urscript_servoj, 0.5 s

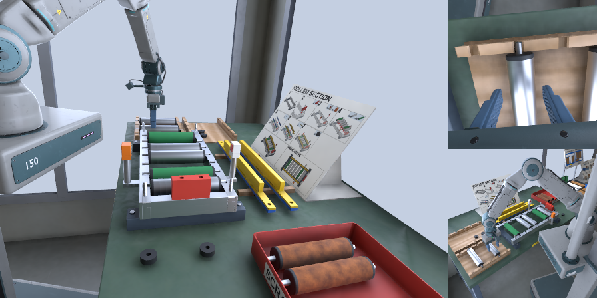R joints -61 48 16 98 -20 36 66, 218 513 55, 0 1 -100, -37 93 1, 55. Torso joints 571. Base. Camera 601 -544 367, -7 94 -34, 99 11 9
servoj([-1.0676, 0.8456, 0.2778, 1.7147, -0.3485, 0.6216, 1.1558])
rq_move(127)
set_torso([0.571])
set_base([0.000, 0.000, 0.0000])

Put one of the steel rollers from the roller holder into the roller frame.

servoj([-1.0799, 0.9035, 0.2566, 1.6995, -0.3598, 0.5782, 1.1602])
set_base([0.000, 0.000, -0.0002])
